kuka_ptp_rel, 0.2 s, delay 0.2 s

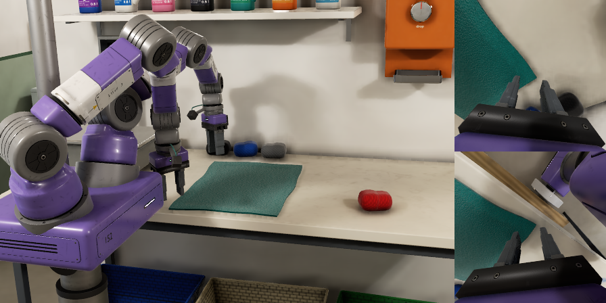R joints -55 68 24 104 -50 33 -22, 128 283 908, -5 15 -99, -69 -72 -8, 41. L joints 63 44 -35 68 30 58 -53, 117 708 908, 6 -6 -100, -72 69 -8, 43. Torso joints 281. Camera 749 -1166 1469, -29 92 -28, 96 29 -3

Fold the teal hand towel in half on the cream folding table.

R: PTP_REL {A1 -0.22, A2 1.23, A3 -0.71, A4 -0.63, A5 -0.49, A6 -0.77, A7 0.15}
L: PTP_REL {A1 0.24, A2 1.02, A3 0.29, A4 -0.27, A5 0.42, A6 -1.02, A7 0.34}
